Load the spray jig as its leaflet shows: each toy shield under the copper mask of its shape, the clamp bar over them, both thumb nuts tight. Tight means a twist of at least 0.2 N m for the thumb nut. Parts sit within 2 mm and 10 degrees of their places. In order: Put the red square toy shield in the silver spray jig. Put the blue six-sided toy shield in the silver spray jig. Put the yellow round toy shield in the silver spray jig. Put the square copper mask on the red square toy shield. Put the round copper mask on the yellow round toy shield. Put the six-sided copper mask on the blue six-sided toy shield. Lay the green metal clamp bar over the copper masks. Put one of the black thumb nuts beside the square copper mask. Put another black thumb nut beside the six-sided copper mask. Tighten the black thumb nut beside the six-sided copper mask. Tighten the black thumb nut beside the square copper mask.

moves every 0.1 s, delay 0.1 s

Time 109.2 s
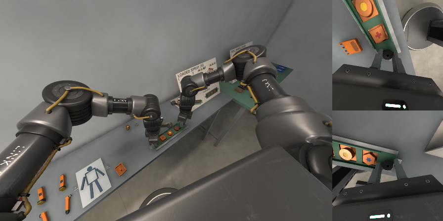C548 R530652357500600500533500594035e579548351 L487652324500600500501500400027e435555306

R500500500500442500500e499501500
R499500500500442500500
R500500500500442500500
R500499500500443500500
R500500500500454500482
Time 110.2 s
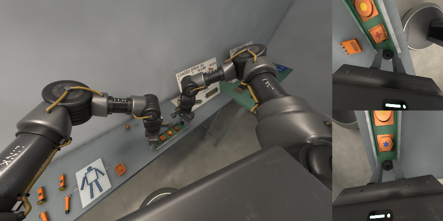C548 R530652357500600500435500576028e579548351 L487652324500600500501500400027e435555306

R500500500500559500500
R500500500500560500500e503506500 Le500499500
R500500500500547499500
R499500500499525500500
R499500500500508500500
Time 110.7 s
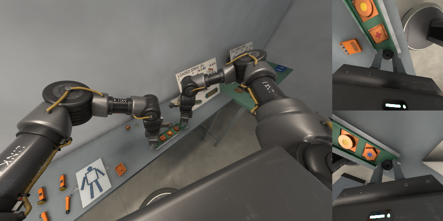C548 R530653357500600500519500598028e581552351 L487653324500600500501500400027e435556306

hold
hold
R500500500500514500500
R500500500500526500500
R500500500500522500500
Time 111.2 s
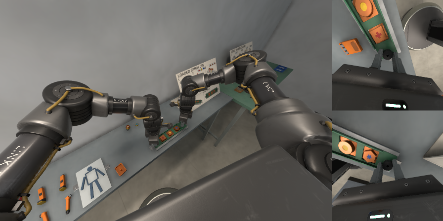C548 R530653357500600500533500594028e581552351 L487653324500600500501500400027e435556306

hold
hold
hold
R499500500500514500500
R499500500500525500500
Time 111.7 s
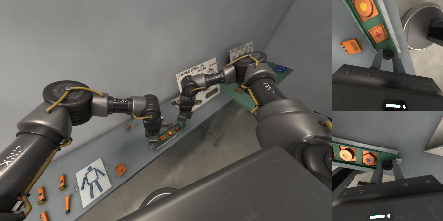C548 R530653357500600500546500589027e582553351 L487653324500600500501500400027e435556306

R500500500500522500500
hold
hold
hold
R500500499499515499500
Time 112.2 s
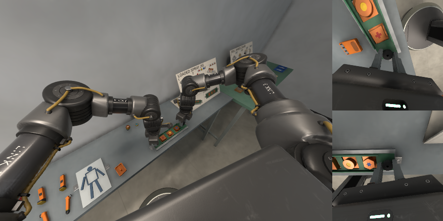C548 R530653357500600500565500576027e582554350 L487653324500600500501500400027e435556306

R500500499499526499500
R499500500500522500500
hold
R500500500500502500500
hold
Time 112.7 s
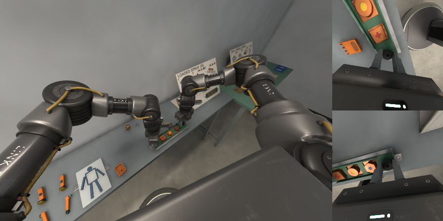C548 R530653357500600500582500558027e583556350 L487653324500600500501500400027e435556306

hold
R500500500500523500500e500500500
R500500500500545500500
R500500500500558500500
R500500500500559500500
R500500500500560500500e501505500
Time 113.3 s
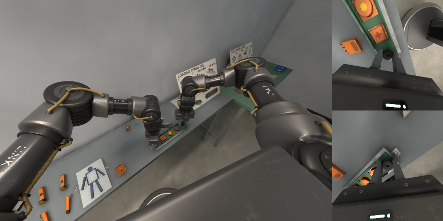C548 R530653357500600500600500502028e583557350 L487653324500600500501500400027e436556306

R500500500500556500500
R500500500500536500500
R500500500500516500500
hold
hold
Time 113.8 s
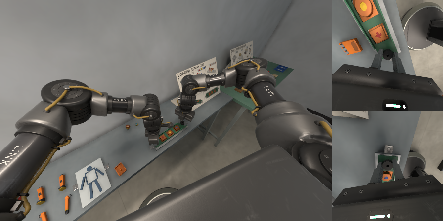C548 R530652357500600500582500443027e584558350 L487652324500600500501500400027e435555306

R500500500500514499500
R500500500500526499500
R500500500500522500500
hold
hold
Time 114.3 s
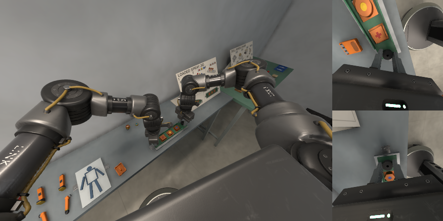C548 R530652357500600500567500425027e584559350 L487652324500600500501500400027e435555306

R500500500500501500500
hold
R500500500500513500500
R500500500500534500500e497494501
R500500500500551500500
R500500500500557500500
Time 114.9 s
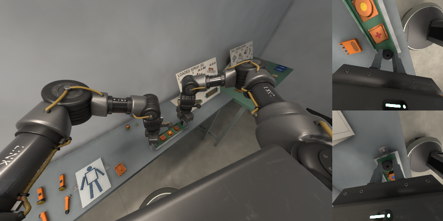C548 R530652357500600500542500409027e584559350 L487652324500600500501500400027e435555306

R499500500500560500500e500503500
R499500500499560500500e497496501
R499500500499546500500
R500500500500525500500
R501500500500508500500
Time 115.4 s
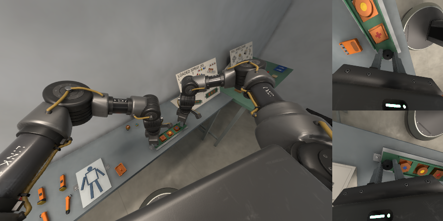C548 R530653357500600500454500411028e584559350 L487653324500600500501500400027e436556306

hold
hold
R500500500500500499510
R500500500500497499508
R500500500500478500500e498494501
R500500499500457500500
